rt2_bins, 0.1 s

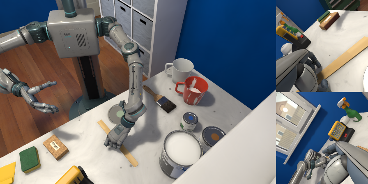R 585 -69 235, -4 100 0, 97 4 -25, 93, tips 15 -10 122, 21 103 119, 5 105 123, -13 105 120, -28 102 98. L 721 157 2, 1 0 -100, -49 87 0, 19, tips 17 -22 105, 17 -74 106, 6 -37 87, -8 -32 79, -18 -33 71. Camera 1125 161 815, -64 15 -75, 20 98 2

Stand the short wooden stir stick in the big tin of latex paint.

0 128 128 128 128 128 128 0 128 128 128 128 128 128 128 128 128 128 128 128 128 128 128 128 128 126 128 128 128 203 128 128 128 128 128 128 128 128 128 128 128 128 128 128 128
